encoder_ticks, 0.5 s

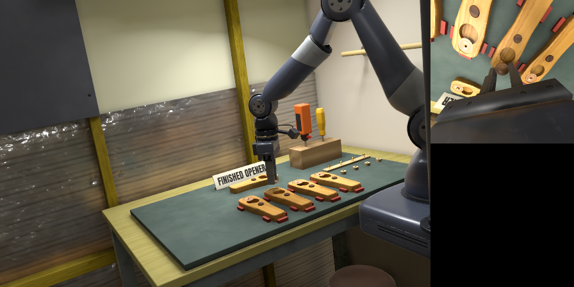R joints -35 34 94 0 51 -11, 410 246 75, 1 1 -100, -72 70 0, 29. Torso joints 519. Base. Camera -534 847 437, 89 -41 -20, -44 -88 -15
1651,2438,3121,2051,2625,1923,29,519,0,0,2048

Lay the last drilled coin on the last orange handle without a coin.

1651,2463,3127,2051,2593,1922,0,519,0,0,2048
